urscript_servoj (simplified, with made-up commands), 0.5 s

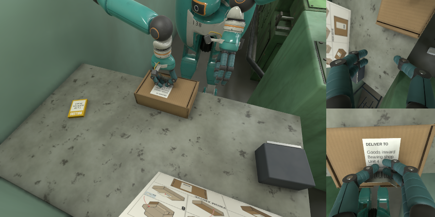R joints 90 49 -77 102 -94 82 -17, 463 -106 887, 2 0 -100, -3 -100 0, 7, tips 0 -12 144, 12 12 145, -12 12 145. L joints 121 57 -105 128 -112 64 -63, 453 98 969, 48 -3 -88, -86 -22 -46, 59, tips 0 39 145, 12 -37 147, -12 -37 147. Torso joints 466. Base. Camera 909 68 1378, -53 -23 -81, -32 94 -5
right: servoj([1.5755, 0.8630, -1.3505, 1.7716, -1.6413, 1.4281, -0.2958])
right: rq_move(241)
right: set_thumb([0.000, -0.012, 0.144])
right: set_index([0.012, 0.012, 0.145])
right: set_middle([-0.012, 0.012, 0.145])
left: servoj([2.1047, 0.9863, -1.8320, 2.2349, -1.9584, 1.1160, -1.1067])
left: rq_move(135)
left: set_thumb([0.000, 0.039, 0.145])
left: set_index([0.012, -0.037, 0.147])
left: set_middle([-0.012, -0.037, 0.147])
set_torso([0.466])
set_base([0.000, 0.000, 0.0000])

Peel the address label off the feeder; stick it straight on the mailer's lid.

right: servoj([1.5549, 0.8858, -1.3581, 1.8869, -1.6554, 1.4273, -0.2076])
right: rq_move(230)
right: set_thumb([0.000, -0.015, 0.145])
right: set_index([0.012, 0.015, 0.147])
right: set_middle([-0.012, 0.014, 0.147])
left: servoj([2.1040, 0.9853, -1.8323, 2.2334, -1.9582, 1.1158, -1.1073])
left: rq_move(134)
left: set_index([0.012, -0.038, 0.147])
left: set_middle([-0.012, -0.038, 0.147])
set_base([0.000, 0.000, 0.0002])
